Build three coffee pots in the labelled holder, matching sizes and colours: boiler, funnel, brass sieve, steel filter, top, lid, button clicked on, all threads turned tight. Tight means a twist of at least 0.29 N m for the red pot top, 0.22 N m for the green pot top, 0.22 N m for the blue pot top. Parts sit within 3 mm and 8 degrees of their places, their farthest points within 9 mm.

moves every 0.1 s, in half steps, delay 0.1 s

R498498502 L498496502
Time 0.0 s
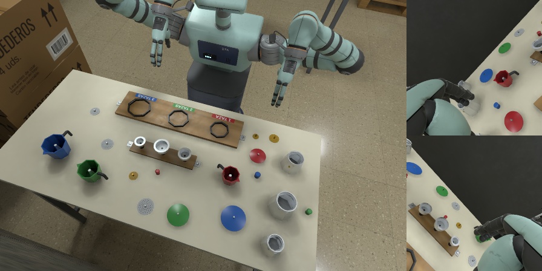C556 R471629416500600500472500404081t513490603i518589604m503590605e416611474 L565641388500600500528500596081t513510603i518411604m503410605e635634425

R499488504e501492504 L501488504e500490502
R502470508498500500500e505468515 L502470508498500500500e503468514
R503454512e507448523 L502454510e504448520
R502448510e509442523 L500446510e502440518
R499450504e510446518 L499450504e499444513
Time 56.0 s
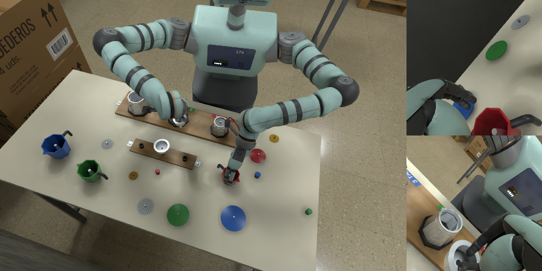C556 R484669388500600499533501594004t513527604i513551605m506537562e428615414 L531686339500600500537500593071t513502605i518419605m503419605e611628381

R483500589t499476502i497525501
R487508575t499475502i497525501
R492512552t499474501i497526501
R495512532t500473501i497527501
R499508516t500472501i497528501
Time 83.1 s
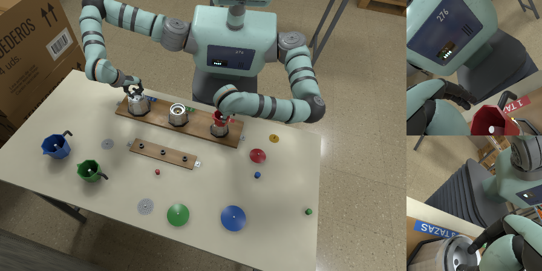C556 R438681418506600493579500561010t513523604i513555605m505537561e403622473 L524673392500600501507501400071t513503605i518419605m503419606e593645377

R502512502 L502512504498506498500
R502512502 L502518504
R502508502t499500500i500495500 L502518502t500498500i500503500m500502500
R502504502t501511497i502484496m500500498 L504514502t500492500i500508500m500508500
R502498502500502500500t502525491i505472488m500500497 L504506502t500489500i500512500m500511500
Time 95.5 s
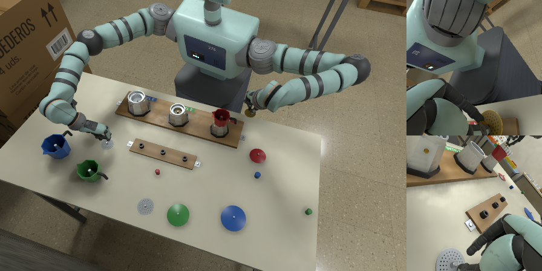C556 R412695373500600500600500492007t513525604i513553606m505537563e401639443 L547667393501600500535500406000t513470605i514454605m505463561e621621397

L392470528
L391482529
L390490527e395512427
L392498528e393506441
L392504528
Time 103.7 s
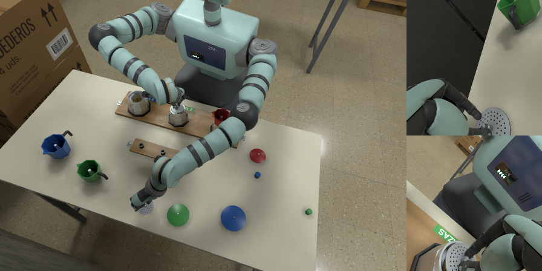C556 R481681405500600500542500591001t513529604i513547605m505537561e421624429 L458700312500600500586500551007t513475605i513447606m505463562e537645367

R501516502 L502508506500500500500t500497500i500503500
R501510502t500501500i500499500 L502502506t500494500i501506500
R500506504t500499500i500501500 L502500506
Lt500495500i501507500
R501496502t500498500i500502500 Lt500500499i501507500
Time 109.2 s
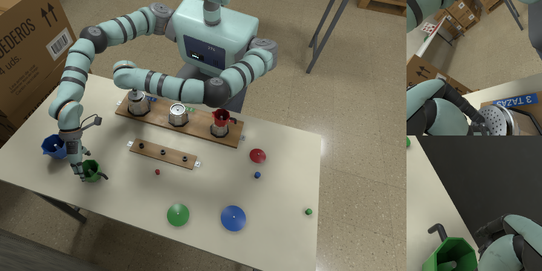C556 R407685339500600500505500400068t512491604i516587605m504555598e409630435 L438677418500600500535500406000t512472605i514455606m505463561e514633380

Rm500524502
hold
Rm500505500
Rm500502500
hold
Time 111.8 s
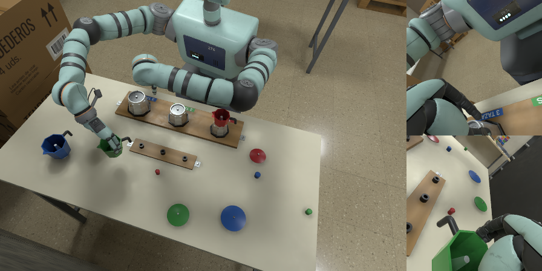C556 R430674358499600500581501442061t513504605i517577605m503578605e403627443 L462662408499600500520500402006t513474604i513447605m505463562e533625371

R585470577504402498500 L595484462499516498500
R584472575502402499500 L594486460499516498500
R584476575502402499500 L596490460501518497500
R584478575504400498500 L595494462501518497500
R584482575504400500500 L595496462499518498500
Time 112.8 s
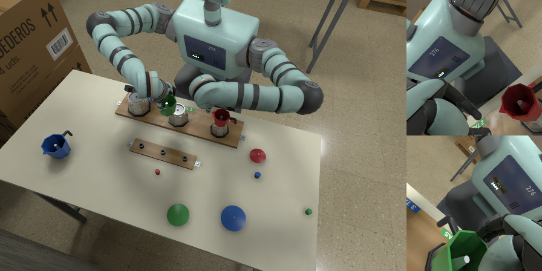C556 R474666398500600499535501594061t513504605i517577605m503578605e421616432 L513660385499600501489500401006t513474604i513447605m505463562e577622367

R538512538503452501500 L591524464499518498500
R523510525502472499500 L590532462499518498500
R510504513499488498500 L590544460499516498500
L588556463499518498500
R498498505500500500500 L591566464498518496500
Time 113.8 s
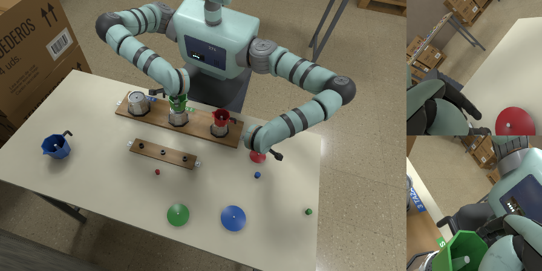C556 R481669405500600500504500600061t512504604i517577605m503578605e429614428 L559689365499600501460500408006t513474604i513447605m505463562e607626380

L512522497
hold
hold
hold
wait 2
R496498502 L495498504
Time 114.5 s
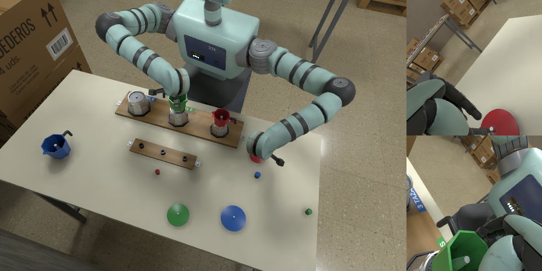C556 R481669405500600500504500600061t512504604i517577605m503578605e429614428 L561694364500600500459500409006t513474604i513447605m505463562e608628380

hold
L497496503
hold
hold
R499500503
R498502501501500502500
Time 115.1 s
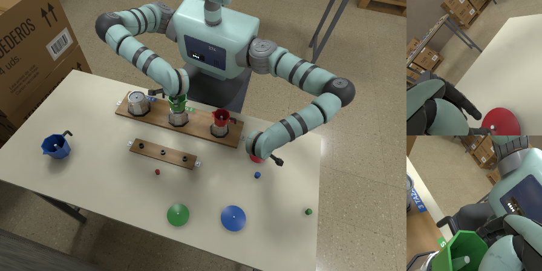C556 R481670405500600500504500600061t512504604i517577605m503578605e429614428 L561694364500600500459500409006t513474604i513447605m505463562e607628380

R498504501503500501500
R500504500
R499506503
R499506503
R499504503
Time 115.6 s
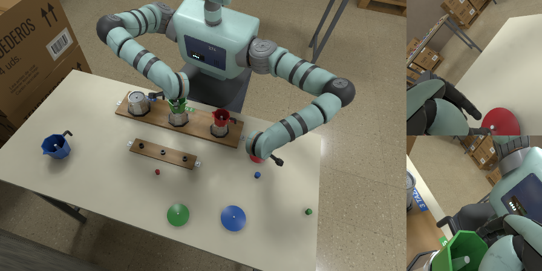C556 R481672405499600501504499600061t512504604i517577605m503578605e430615427 L561694364500600500459500409006t513474604i513447605m505463562e607628380

R499502503500502500500
R500498504500514500500
R500498504500532500500
R497500503498562501500e454522515
R497500503500586500500t502532495i500478499m501488499
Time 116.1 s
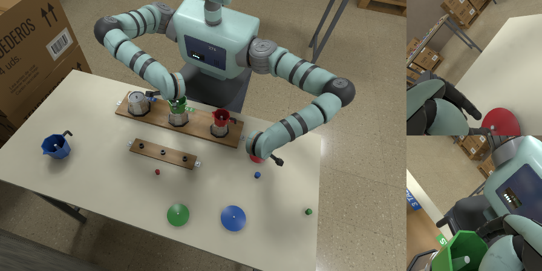C556 R481672405499600501522499598061t512504604i517577605m503578605e427617427 L561694364500600500459500409006t513474604i513447605m505463562e607628380

R498500505499600498500t501511500i500492501m500496500
R498500505500606500500t500499500i500501500m500501500
R500500504500608500500t500499500i499501500
R500500504499606498500t501499500i499502500m500502500
R500498504499604498500
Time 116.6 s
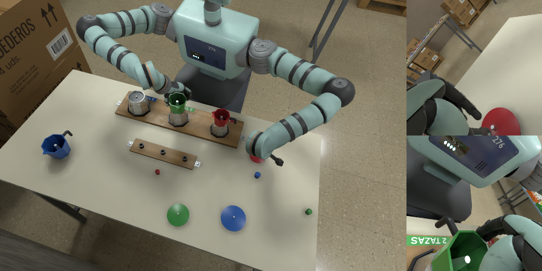C556 R481673405499600501592500538066t511501604i518579605m504580605e408623439 L561694364500600500459500409006t513474604i513447605m505463562e607628380

R500496504499596498500t501504500i500498500m500499500
R502496504499572498500t500502500i500498500
R502496506499546498500t500501500i500499500m500499500
R502494504t500499500i500501500m500501500
R499490503t501498500i500502500m500502500
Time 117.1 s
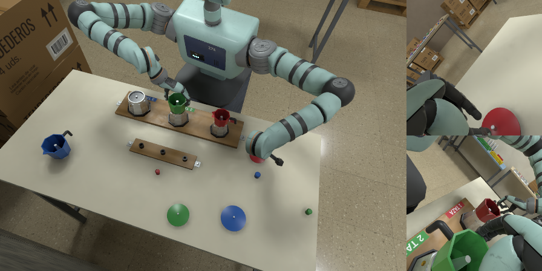C556 R481673405501600501596499472067t510500604i517580605m504580605e399618451 L561694364500600500459500409006t513474604i513447605m505463562e607628380

R499484503500486500500t501497500i500503500m500503500
R499478503500468500500t501493500i500506500m500506500
R499476503500442500500t502491499m500506500
R499480503500418500500t502495500i500502500
R500488500500404500500t501499500m500501500
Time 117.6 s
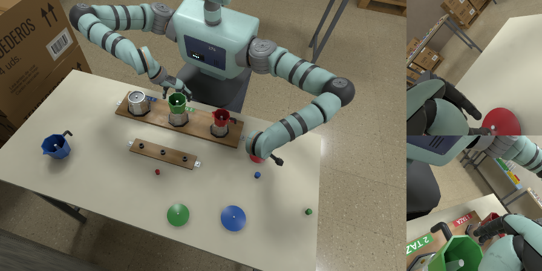C556 R480668405501600501600499505081t512492604i518587605m504587605e401620449 L561694364500600500459500409006t513474604i513447605m505463562e607628380

R500494500500394500500m500499500
R500496500500390500500t500501501m500498500
R503498501498390501500
R501498502499390503500
R501498502499390503500
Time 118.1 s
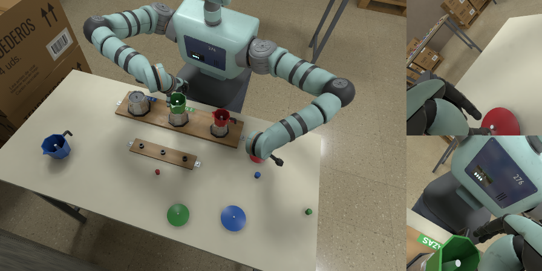C556 R481668405501600501549499587081t512492604i518586605m504586605e417620433 L561694364500600500459500409006t513474604i513447605m505463562e607628380

R501498502499390503500
R501498502499390503500
R499498503499390503500
R500498504499388503500
R499498503498388501500
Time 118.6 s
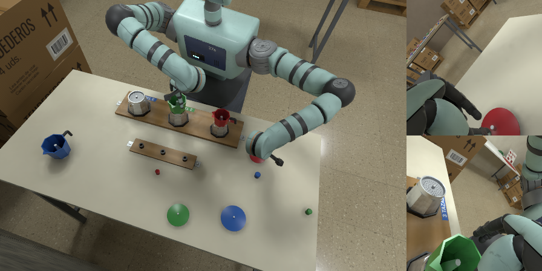C556 R481668404499600501449499586081t512492604i518586605m504586605e439607428 L561694364500600500459500409006t513474604i513447605m505463562e607628380

R499496503498394501500
R500496504500414500500
R499496503500438500500
R499498503500468500500
R499498503500490500500
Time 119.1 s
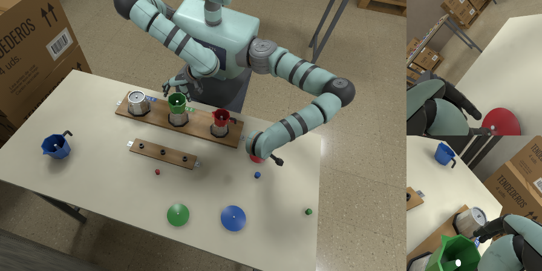C556 R481668405499600500403499524081t512492604i518586605m504586605e447595433 L561694364500600500459500409006t513474604i513447605m505463562e607628380

hold
hold
R497504503500478500500
R493512505499458498500
R493514505499464498500
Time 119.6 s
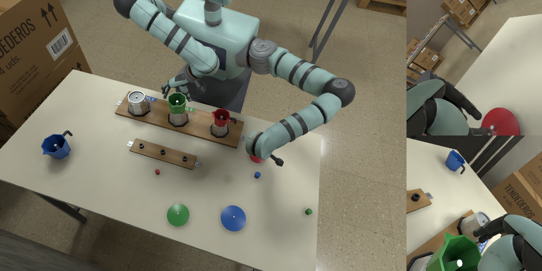C556 R481669404499600500401499511081t512492604i518586605m504586605e447595433 L561694364500600500459500409006t513474604i513447605m505463562e607628380

R497516503500476500500t500504500i500497500m500497500
R499514503500488500500t500510500i500492500m500491500
R499508503t500513500i500488500m500487500
Rt500512500i500489500m500488500
R497498503500504500500t500500501i500494500
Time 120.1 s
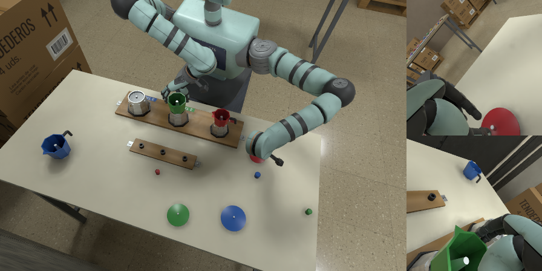C556 R481673405499600500400499495064t512500604i517577605m504577605e445595433 L561694364500600500459500409006t513474604i513447605m505463562e607628380

R497496503500516500500t501516501i500492501m500496500
R499498503500532500500t502534497i500483500m500492499
R500498504500560500500t504548491i499476498m500489499
R498498505499584498500t503544491m500487498
R498498505499598498500t503539492
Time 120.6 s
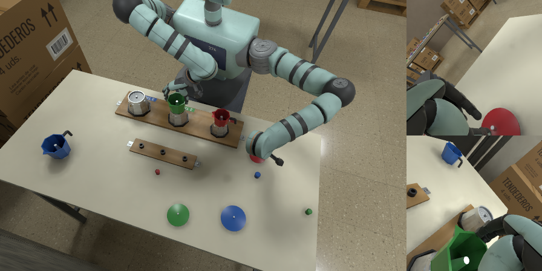C556 R481673405500600500405500530061t512503605i518576606m504577605e446598431 L561694364500600500459500409006t513474604i513447605m505463562e607628380

R498498505500602500500t503535494i499478498m500487498
R498498505500604500500t503531496i500481499m500489499
R500498506500604500500t502526498i500484500m500491500
R500498506500604500500t502519499i500489500m500494499
R500500504500604500500t502514500i499492500m500495500
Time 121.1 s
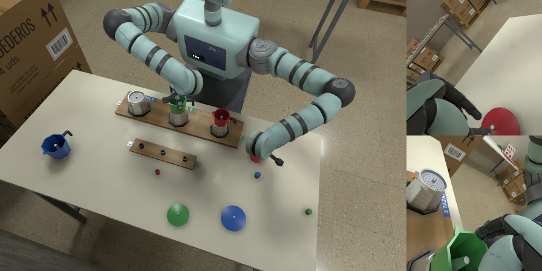C556 R481673405500600500472500596062t512502605i518576606m504577605e437610427 L561694364500600500459500409006t513474604i513447605m505463562e607628380

R500500504500604500500t502512500i499493500
R500498506500606500500t502511501i499494501m500496500
R502498506500606500500
R502498504497604499500t501514500i500492500
R501500502497604499500t502522499i500487500m500493499
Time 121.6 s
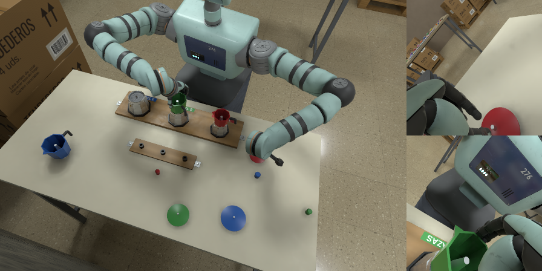C556 R481673406499600501566500576063t512501605i517577606m504577605e416624432 L561694364500600500459500409006t513474604i513447605m505463562e607628380

R503500501499604498500t503534496i500479499m500489499
R503498501499602498500t503537494i499477498m500487498
R502498504497594499500t502526498i499484500m500491500
R502498504497570499500t501508500i500495500m500497500
R502496504497544499500t500499500i500501500m500501500
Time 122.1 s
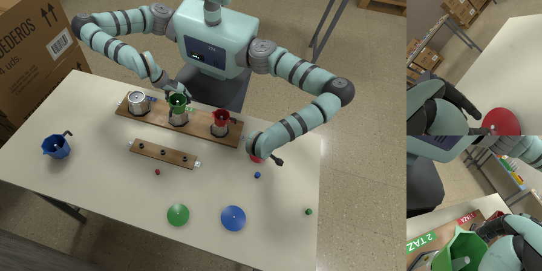C556 R481673405500600501600500493062t512503605i517576606m504577605e400627446 L561694364500600500459500409006t513474604i513447605m505463562e607628380

R501494502t500498500i500502500m500502500
R501492502t500498500i500502500m500502500
R502484504500486500500t500498500i500502500m500502500
R500476504500468500500t501495500i500505500m500505500
R499476503500442500500t501493500i500507500m500507500
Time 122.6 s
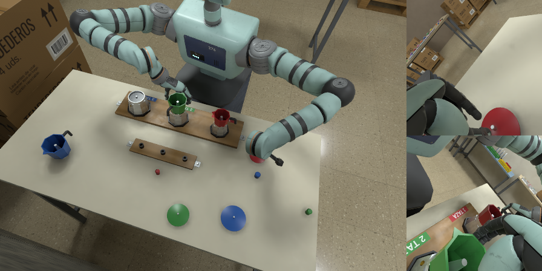C556 R481671405500600501599500487069t512498604i518580605m504580605e399624449 L561694364500600500459500409006t513474604i513447605m505463562e607628380

R499480503500418500500t501494499i500505500m500505500
R500488504500400500500t500498500
R500494504498390501500
R497496503498388501500
R497498503501386502500
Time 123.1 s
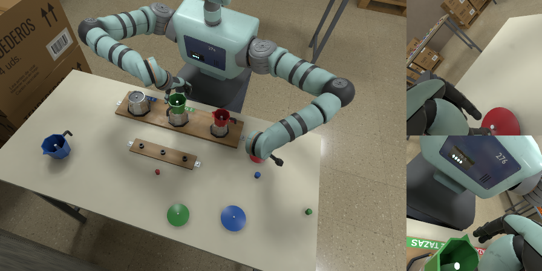C556 R481668405500600500567500575081t512492604i518586605m504585605e413624434 L561694364500600500459500409006t513474604i513447605m505463562e607628380

R498498505501386502500
R499498503498386501500
R496498502498386501500
R496496502499390503500
R496496502499412503500
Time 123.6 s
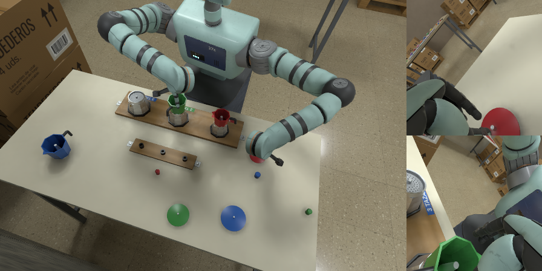C556 R481668405501600501476500597081t512492604i518586605m504585605e431613427 L561694364500600500459500409006t513474604i513447605m505463562e607628380

R496498502499438503500
R496498502498466501500
R497498503498488501500
hold
hold
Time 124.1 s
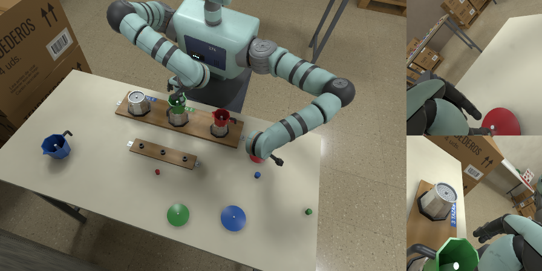C556 R480668405500600500440500580081t512492604i518586605m504585605e441604428 L561694364500600500459500409006t513474604i513447605m505463562e607628380

R501504502500504500500
R501512502500506500500
R499516503499506498500
R499518503499504498500t500503500i500499500m500497500
R499514503t500509500i500494500m500492500
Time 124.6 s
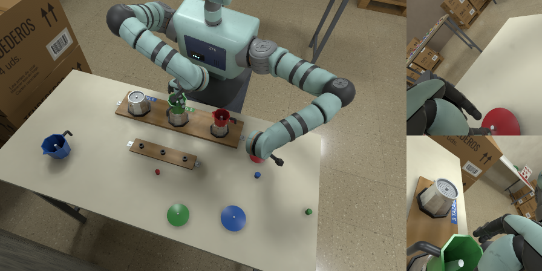C556 R480671405500600500443500582080t512493604i518586605m504585605e440607427 L561694364500600500459500409006t513474604i513447605m505463562e607628380

R499508503t500512500i500490500m500488500
Rt500511500i500489500m500488500
R500498504500502500500t500497500i500490500m500489500
R498498505500516500500t500509501i500498500m500498500
R500496504500532500500t501528499i500490501m500495500
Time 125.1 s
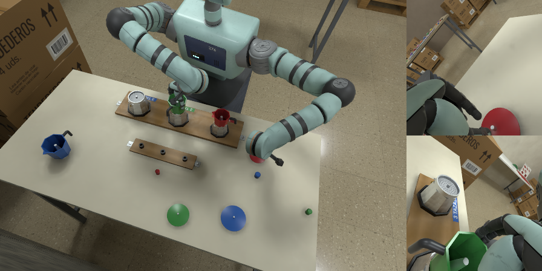C556 R481673405500600500445500584065t513497604i518575606m504575606e440609426 L561694364500600500459500409006t513474604i513447605m505463562e607628380

R501498502498560501500t503545493i499481499m500491499
R500498504498586501500t504544491i499477498m500487498
R499498507499598498500t503539492i499475498m500484498
R500498506499604498500t503535494i499477499m500485498
R502498506500606500500t502531495i500481499m500487498
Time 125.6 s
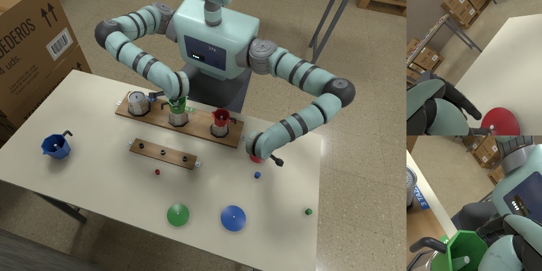C556 R481673405500600499513501599061t512503605i518577606m504577606e427619427 L561694364500600500459500409006t513474604i513447605m505463562e607628380

R502498504500606500500t502525498i500485500m500491499
R502500504499606498500t501519499i500489500m500493499
R502500504499606498500t501514500i499492500m500494499
R501498502499606498500t501511500i499494500m500495499
R503498501499606498500t501509500i500496500m500496500
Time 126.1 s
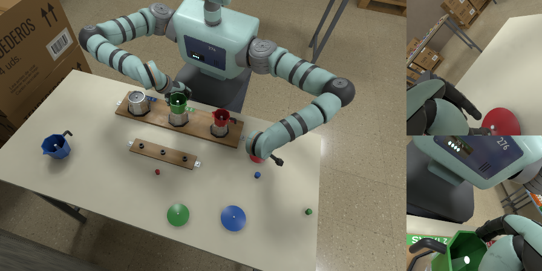C556 R481673405499600500591501542063t512502604i518577605m504577605e407632437 L561694364500600500459500409006t513474604i513447605m505463562e607628380

R503498501499602498500t501511500i500495500m500495500
R501498502499594498500t501509500i500496500m500496500e471474545
R501496502499570498500t500503500i500498500m500499500
R502496504499544498500t500499500i500501500m500501500
R501494502500522500500t500499500
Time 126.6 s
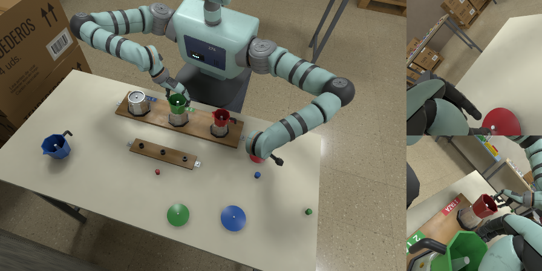C556 R481673405500600500593500463064t512501604i518577605m504578605e397628449 L561694364500600500459500409006t513474604i513447605m505463562e607628380

R501490502500504500500t501499500i500502500m500502500
R502484504500484500500t501498500i500503500m500503500
R500478504500468500500t500494500i500506500m500506500
R499476503500444500500t500492500i500507500m500506500
R499480503500418500500t500493499i500504500
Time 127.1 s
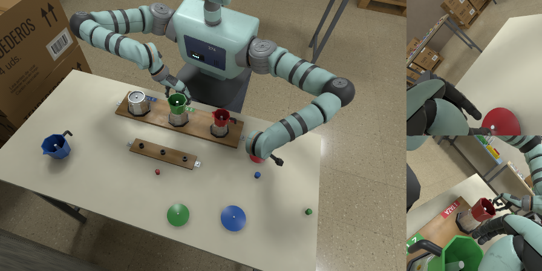C556 R481669405500600500598500481078t512494604i518584605m504584605e398628448 L561694364500600500459500409006t513474604i513447605m505463562e607628380

R500488504500402500500t501498500
R498496505500394500500
R497498503500390500500t500502501
R499496503500390500500
R500496504499390503500
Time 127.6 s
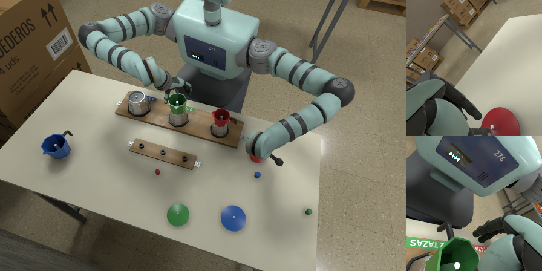C556 R481668405501600500577499564081t513492604i518585605m504586605e408628437 L561694364500600500459500409006t513474604i513447605m505463562e607628380

R497498503499388503500
R496498502498390501500
R496498502498390501500
R496498502499390503500
R496498502497390503500
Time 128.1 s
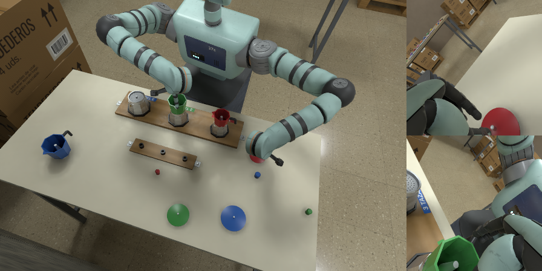C556 R481668405501600501483500599080t513493604i518585605m504586605e430615427 L561694364500600500459500409006t513474604i513447605m505463562e607628380

R496498502496390502500
R496496502499392503500
R496496502499412503500
R498496501500438500500
R498498501500468500500
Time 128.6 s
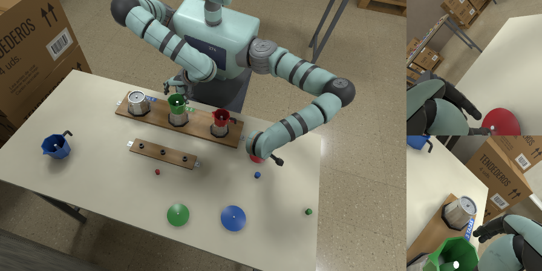C556 R481668405500600500411500545080t513493604i518585605m504586605e444600430 L561694364500600500459500409006t513474604i513447605m505463562e607628380

R498498501498490501500
hold
hold
R500504504 L501504502
R498512505499502498500 L501514502
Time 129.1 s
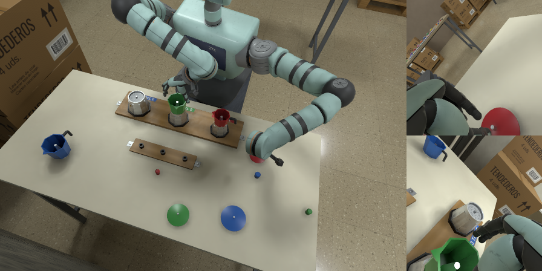C556 R480668405500600500407500537080t513493604i518585605m504586605e445598431 L561694364500600500459500409006t513474604i513447605m505463562e607628380

R499518503 L501520502
R499520503502502499500t500503500i500496500m500497500 L499522503
R499514503t500508500i500491500m500491500 L499514503e493504494
R500506504t500511500i500488500m500487500 L502506504t500497500i500502500e494500496
Rt500501500i500488500m500488500 L500500504t500495500i500504500e494500496
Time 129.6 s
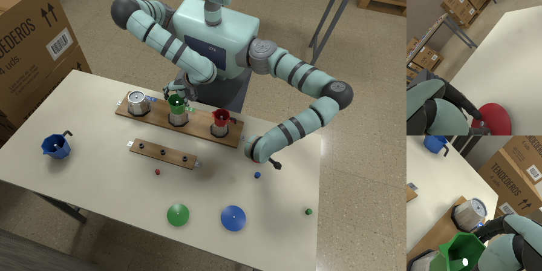C556 R480673405500600501408500538070t512497605i518579605m504580605e445601429 L561699364500600500459500409006t513474604i513447605m505463562e606630379

R497500503498502501500t500502500i500497500m500499500 L499498503
R499498503498516501500t501520502i499488501m500496500 Lt500495500i500504500
R501498502499536498500t502540498i499480499m500493499 L499500503t500494500i501505500
R500498504499564498500t503544496i499476498m500489499 Li501506500
R498498505500590500500t502542494i499472496m500486498 Lt500493499i501507499
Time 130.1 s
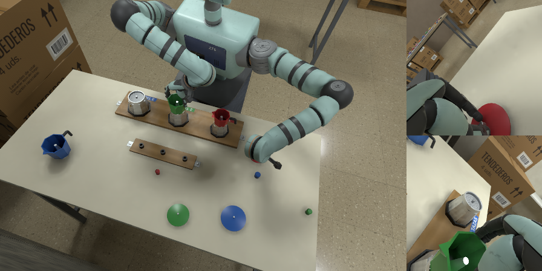C556 R481673405500600500417500556062t512501606i518576606m504577605e444603428 L561699364500600500459500409002t512471605i513450606m505463562e606630379

R500498504500606500500t503540494m500485498 Li501507499
R500500504499610498500 Li500504499m500500499
R500500504499612498500t503539494 L499500503
R500500504500612500500 L501494502
R502500504500612500500 L499478503m500500499
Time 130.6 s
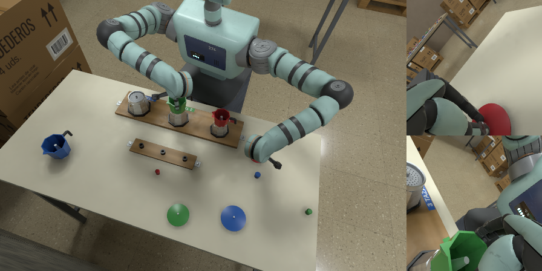C556 R481673405500600499503501600061t512502606i518576606m504577605e429618426 L561699364500600500459500409000t512469605i513453606m505463562e606629379

R502500504499612498500e418572532 L497458503500502500500
R502498504499610498500 L493438509500504500500
R502498504499602498500 L485424515500508500500
R502498504497576499500t507539494 L471416523500518500500
R503498501500550500500 L457414533500526500500
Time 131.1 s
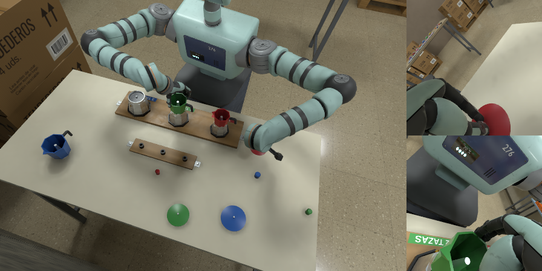C556 R481673406500600500585500553061t505503605i519575606m505578605e408634435 L558685366500600500454500411000t512468605i513452606m505463561e607625380

R502498499500526500500t516539495m497483498 L442418544500534500500
Rt521539495m496482498 L435426551502540499500
Rt524539495 L431440553502542499500
R502496499496506502500t525539494 L429456554500542500500
Rt526540494m495481497 L428476556501542502500
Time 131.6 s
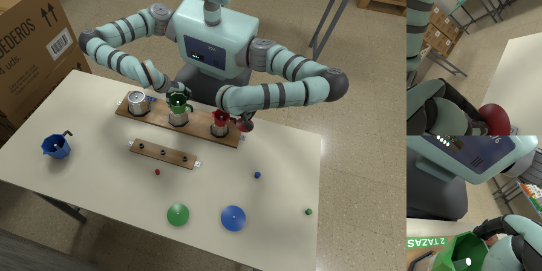C556 R481674406500600501591499541060t501503604i522574606m507579605e405636438 L542665378500600499426500433000t512468605i513452606m505463561e595617376

Rt527540493i494473495 L432494555503542501500e413486474
Rt528540493 L440506549502536499500
Rm499486498 L450512541500530500500
L465514530501520502500
L479512522501512502500
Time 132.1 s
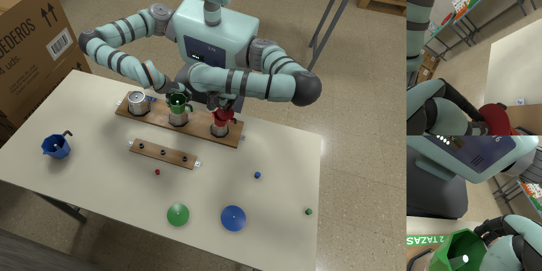C556 R481674405500600500591500541059t507503605i521575606m501574605e405636438 L525666391501600500407500462000t512468605i513452606m505463561e571615369

L490506513501506502500
hold
hold
Rt523541492i495470495m501489499
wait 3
L502496506
hold
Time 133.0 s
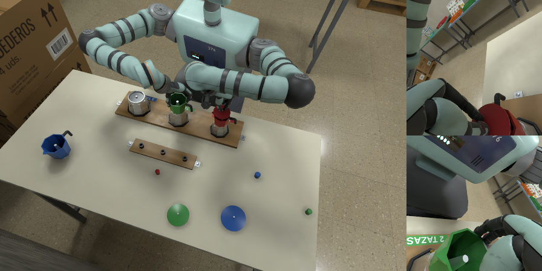C556 R481674405500600500591500541059t508503605i520575606m502574605e405636438 L523667392500600500406500465000t512468605i513452606m505463561e569616368

hold
L500498504
hold
R500496506498504501500t513521500i496484499m500494499 L500498504499500498500
R500496506498498501500t499500500i500499500m500499500 L499500503498500496500
R500496506500496500500t500499500i500501500m500501500 L499504503
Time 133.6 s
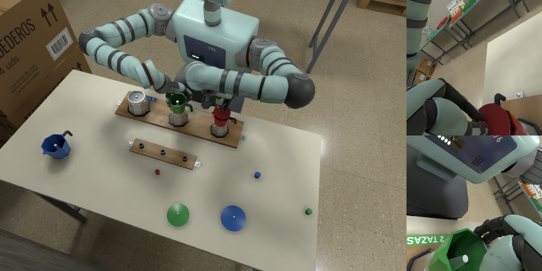C556 R481674405500600500591500542060t508502605i520575605m501574605e405636438 L524668392501600500406501465000t512468605i513452606m505463561e569616368

R500496506500496500500t500499500i500502500m500502500 L501508502501500497500
R500484504498498501500t501500501i500502500m500503500 L501510502
R499466503t501499501i500503500m500503500 L501510502499500498500
R490452498500494500500t503493499i499509500m501510500 L499508503t500498499i500502499
R475448493500482500500t505491498i498508499m502508500 L499504503t499500500i500501500
